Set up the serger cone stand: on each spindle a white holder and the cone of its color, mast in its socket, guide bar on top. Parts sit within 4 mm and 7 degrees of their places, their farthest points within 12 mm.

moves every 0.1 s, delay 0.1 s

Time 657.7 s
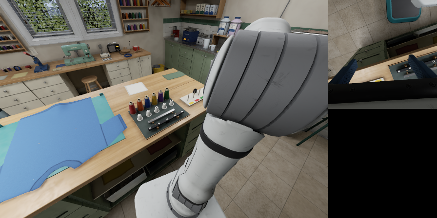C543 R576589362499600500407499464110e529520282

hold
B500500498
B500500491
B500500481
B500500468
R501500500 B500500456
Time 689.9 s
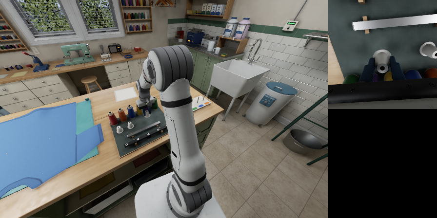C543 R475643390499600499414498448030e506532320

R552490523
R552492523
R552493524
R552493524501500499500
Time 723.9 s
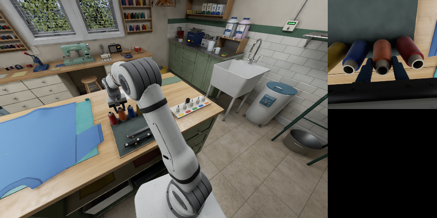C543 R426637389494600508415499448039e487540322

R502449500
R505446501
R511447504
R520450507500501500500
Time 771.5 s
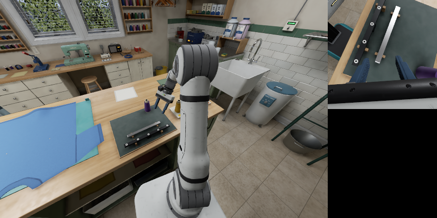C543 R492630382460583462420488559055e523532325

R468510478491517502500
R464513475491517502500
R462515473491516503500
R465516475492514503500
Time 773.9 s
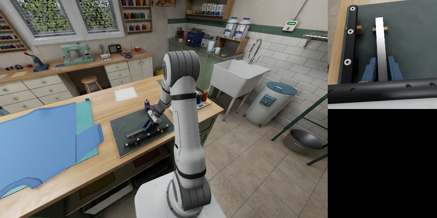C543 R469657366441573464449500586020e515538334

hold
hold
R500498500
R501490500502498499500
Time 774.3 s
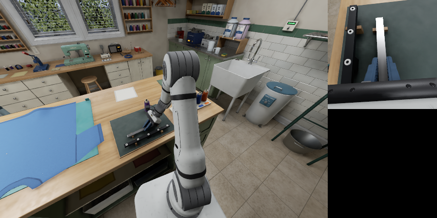C543 R469657366441573464449500586017e515538334

R502479501505496499500
R505466503509494498500
R508458506512491497500
R511458509515489496500
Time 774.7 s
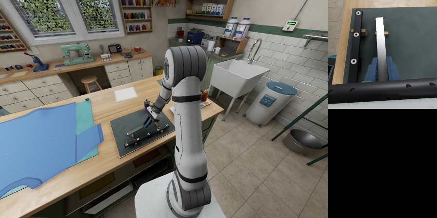C543 R470646367445577468443494582017e516533326

R513462512516489496500
R515467513515488496500
R516471514515488496500
R517475515516489496500
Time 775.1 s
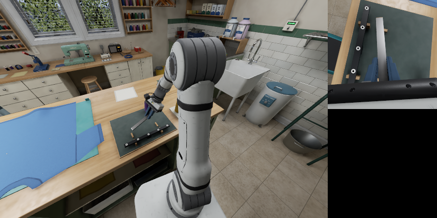C543 R476631372455586478429480568017e519526312

R518476516516489496500
R519477516516488496500
R520479518516488495500
R521480519516489495500
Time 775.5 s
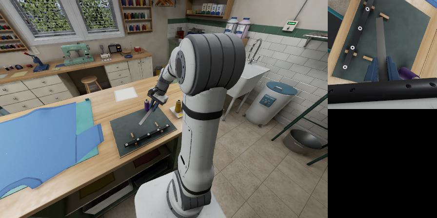C543 R484621379462592492418470548017e522524303

R522481519516489496500
R523482520515489496500
R524482522515488496500
R525483523516488496500
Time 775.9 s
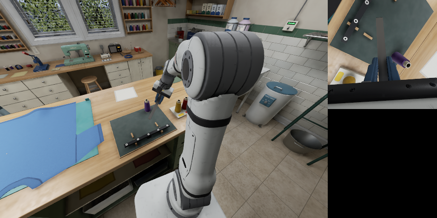C543 R493613387468594508410467527017e524522298

R526484523516489496500
R528484525516489496500
R529485527516489495500
R531486528516489495500
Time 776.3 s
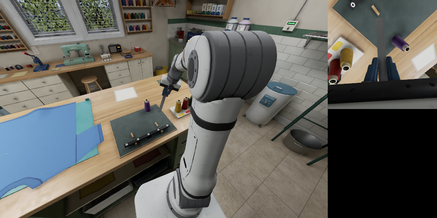C543 R504606398470592525405468503017e526522296

R533486529516489496500
R536486531516488496500
R538487533516488496500
R540488535516489496500
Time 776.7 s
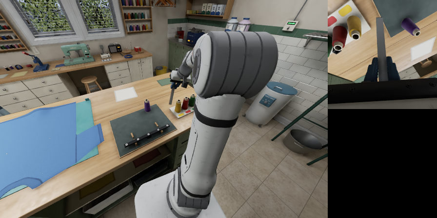C543 R519600411470586541405476480017e528522298

R542489536516489496500
R542493537516489495500
R541498536516488495500
R540506535516489496500
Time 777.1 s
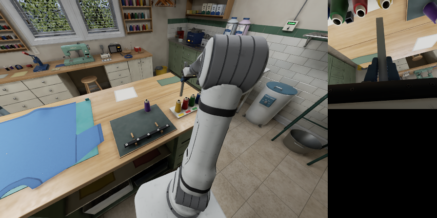C543 R536597427466577554409489460017e534525307

R539516533515490497500
R532530526509494498500
R522539518
R511535509501500499500
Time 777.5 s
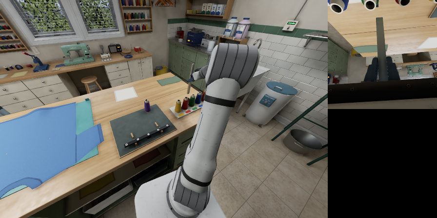C543 R551606439462568562414499448017e542531320

R504525503
R500513500
hold
hold
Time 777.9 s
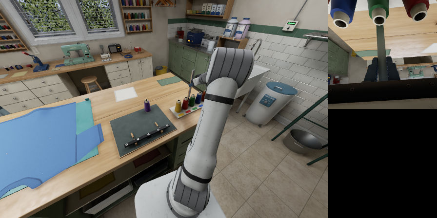C543 R553615441463568563414500449017e545534326

R500499499
hold
hold
R500507499
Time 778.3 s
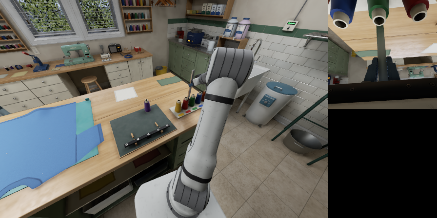C543 R553615441463568563414500449017e545534326

R500514499500499501500
R500516500
R500515500
R500517500
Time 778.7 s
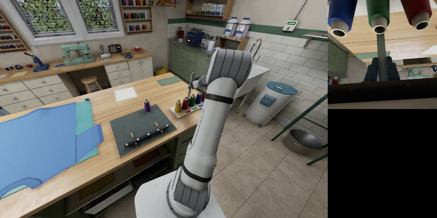C543 R553621441461568562415499448017e546536328

R500521500
R500519500
R500513500
R500506499
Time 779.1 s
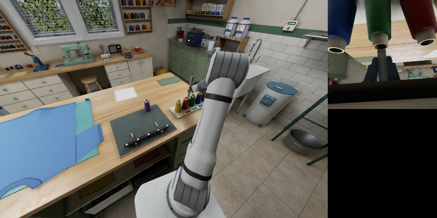C543 R553628441462568562415499448017e547538331

hold
R500504500
hold
R500504500499500500525
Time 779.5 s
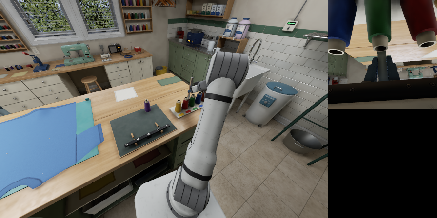C543 R553628441461567563415500448017e548538332

hold
hold
hold
hold
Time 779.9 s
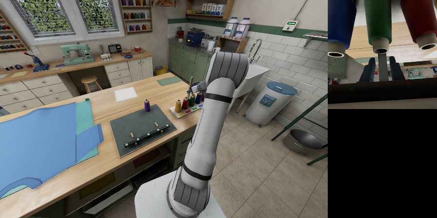C543 R553630441461568562415499448034e548538332

hold
R500499499499500500500
R503494494498502500500
R505488486496504500500
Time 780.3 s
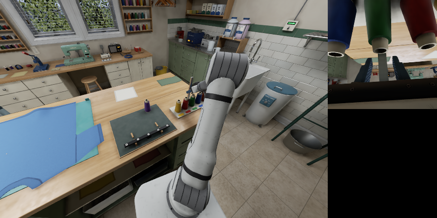C543 R553629441462569562414499448042e548538332

R504485476493507500500
R500484470489511501500
R492489467487513501500
R485495468487513500500
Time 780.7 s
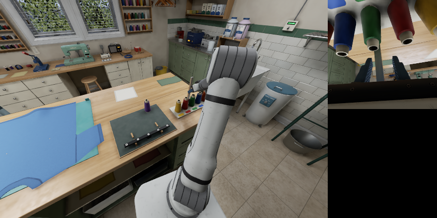C543 R554623430469575558409492460042e545533323

R479502469487513500500
R476505471488514501500
R474507472488515501500
R474508473488515500500
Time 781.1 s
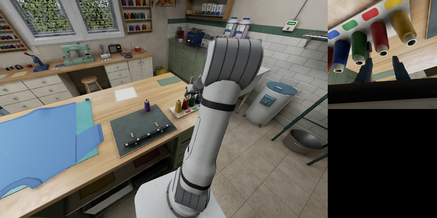C543 R545624417479585548403487481042e537527313

R474508474488515500500
R474508474488515500500
R475508474489516500500
R475508474489516500500
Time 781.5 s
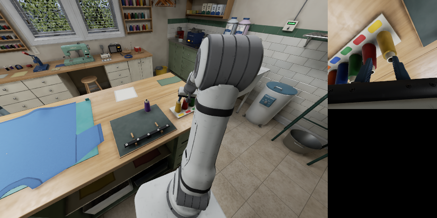C543 R534628406489592536401486505042e531524307

R474507474490516500500
R474507474490517500500
R473507473490517500500
R473507473491517500500
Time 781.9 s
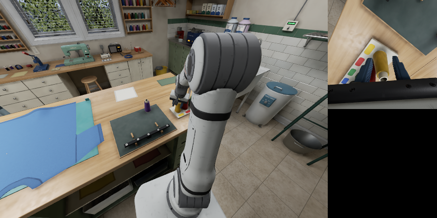C543 R523631394497597524405489530042e527523303

R472508472492517501500
R470508471492517501500
R468508471493518501500
R467508469493518501500
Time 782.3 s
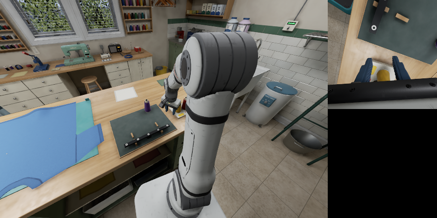C543 R511634382501599513416494554042e524523300

R465508467494518501500
R463509466495518502500
R461510465496516502500
R460511464496514502500
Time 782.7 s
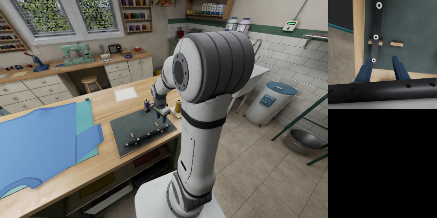C543 R496638368503600504433498574042e520522297

R461512466497512502500
R465514469498510503500
R475514478499507503500
R485513487499505502500
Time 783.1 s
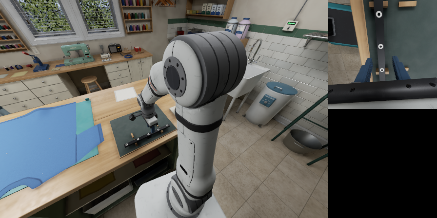C543 R481643354501600501446500584042e517522295

R493508495
hold
hold
R500500500
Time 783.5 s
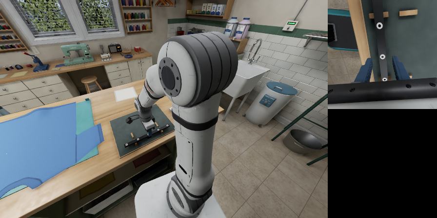C543 R478646352500600500448500586042e515522296

R500502500
R500511500
R500520500
R499524500499500500500
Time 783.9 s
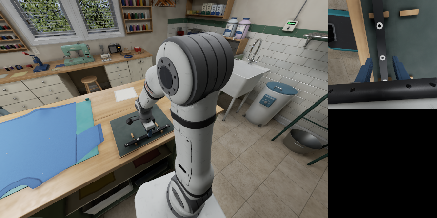C543 R478649352500600500448500586042e514523297

R499522500
R500514500
hold
hold
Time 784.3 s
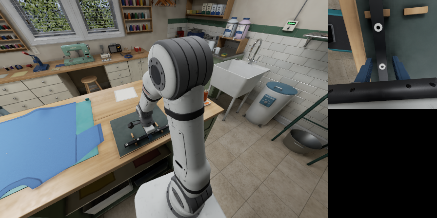C543 R478657352500600499448501586042e510525304

hold
R500500500500500500460
R500500500500500500460
R500500500500500500460
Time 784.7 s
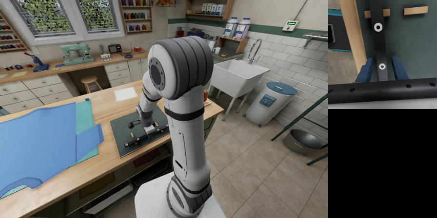C543 R478657352500600499448501586035e510525304

hold
hold
hold
R500498500
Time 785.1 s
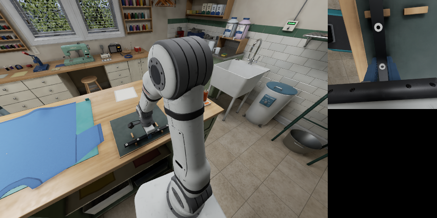C543 R478657352500600499448501586018e510525304

R502491502
R505482505
R514473513
R522468522
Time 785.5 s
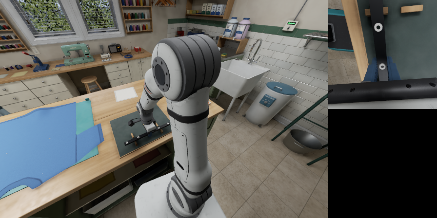C543 R479652353499600499448500586018e512524302

R528468529
R532470533
R534473534
R534474535
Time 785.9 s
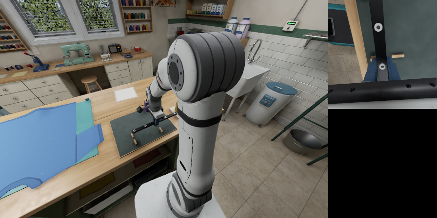C543 R491639366499600499448500586018e518523298

R533474535
R533474535
R534474534
R534474534
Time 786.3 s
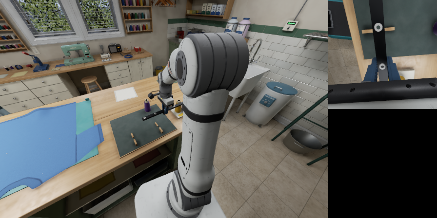C543 R505627381499600499448500585018e522523301

R534474535
R533474535
R533474535
R533474534
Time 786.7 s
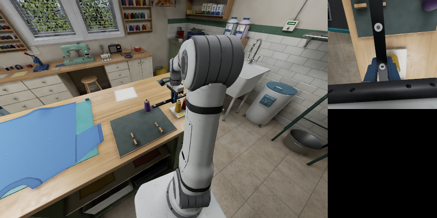C543 R519616396499600499448500585018e525525308

R534474534
R534474535
R533474535
R533475535
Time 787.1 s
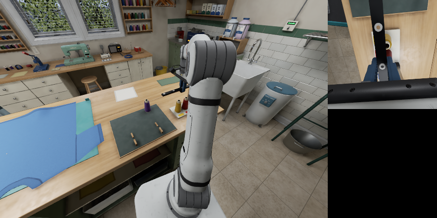C543 R534605411499600499448500585018e529529319

R533475534
R533475534
R532477533
R530481531
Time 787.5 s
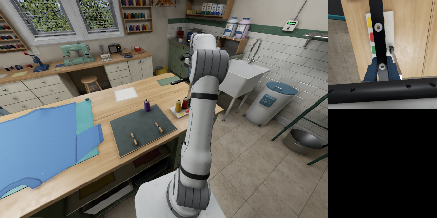C543 R547594426499600499448500585018e534537333

R522491523
R514499515
R506501507
hold
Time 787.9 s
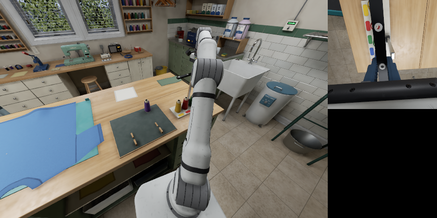C543 R556591435499600499448500585018e539546344

hold
hold
hold
R496502507
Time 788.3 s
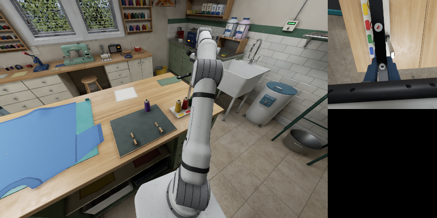C543 R556591435499600499448500585018e540547345

R492504514
R492508515500501500500
R494511510
R497510504
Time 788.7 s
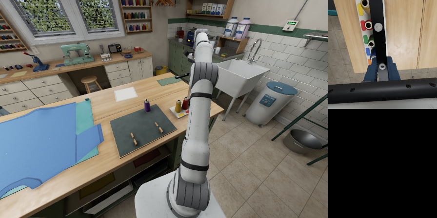C543 R553594440499600499448500586018e539551349

R499509501
R500509500
R501509499
R501512500
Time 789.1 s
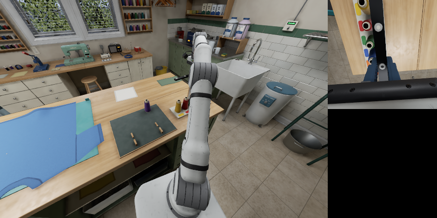C543 R553597441499600500449500586018e539552350

R500515501
R500515501
R500513500
R500511500
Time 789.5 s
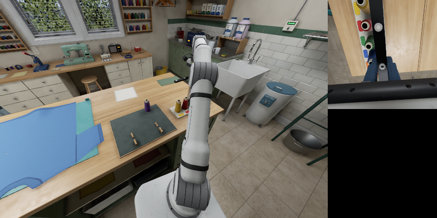C543 R553601441499600500449500586018e539551350

hold
hold
R500506500
R500501499
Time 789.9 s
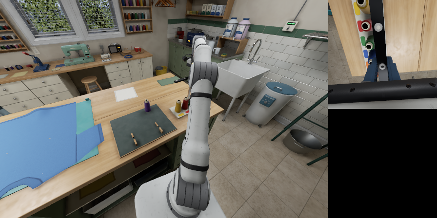C543 R553601441499600500449500586018e539551350

hold
R500500499
hold
hold
